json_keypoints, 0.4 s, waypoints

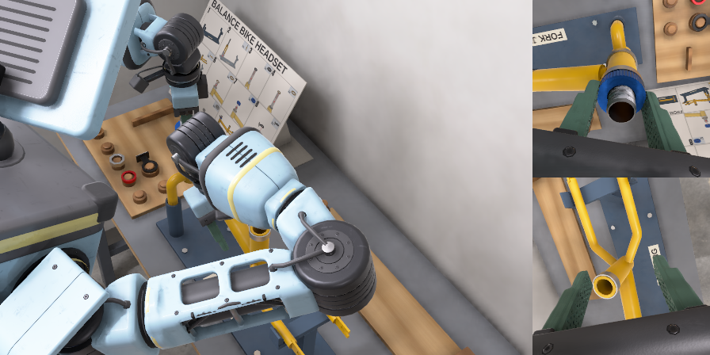R 382 -219 335, 18 -27 -95, -92 31 -26, 65. L 511 61 314, 1 -1 -100, 61 80 0, 45. Base. Camera -160 -758 1276, 51 46 -73, 68 -73 2
{"right": {"points": [360.3, -186.4, 448.5, 420.4, -232.2, 346.0, 342.8, -206.2, 324.0]}, "left": {"points": [509.9, 61.7, 433.7, 530.6, 86.7, 313.6, 491.2, 35.0, 313.7]}, "base": [0.0, 0.0, 0.000]}

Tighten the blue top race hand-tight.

{"right": {"points": [360.2, -185.7, 448.8, 420.3, -231.6, 346.4, 342.7, -205.6, 324.3]}, "left": {"points": [510.0, 63.2, 433.7, 534.9, 92.4, 313.6, 487.2, 32.1, 313.7]}, "base": [0.1, 0.1, 0.000]}
